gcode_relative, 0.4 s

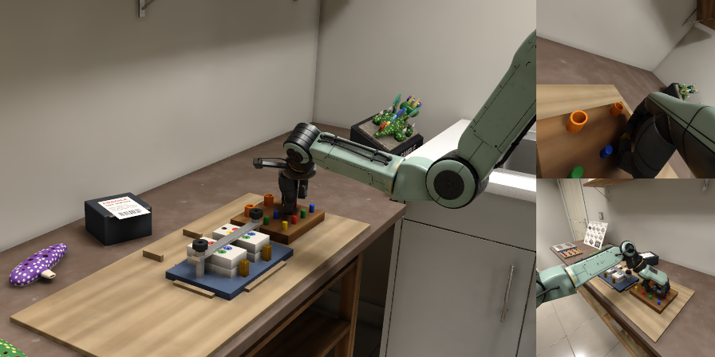R 694 69 841, 7 -6 -100, 76 -64 9, 0, tips 22 40 128, 25 67 130, 8 52 84, -13 49 75. Base. Camera -459 1140 1477, 71 -62 -33, -64 -76 5

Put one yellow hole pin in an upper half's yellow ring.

G91 G1 X-0.3 Y0.3 Z18.5 A0.0 B0.0 C0.0 S0.6
M100 (middle) 0.1 0.2 -3.7
M100 (ring) 0.0 1.0 -2.8
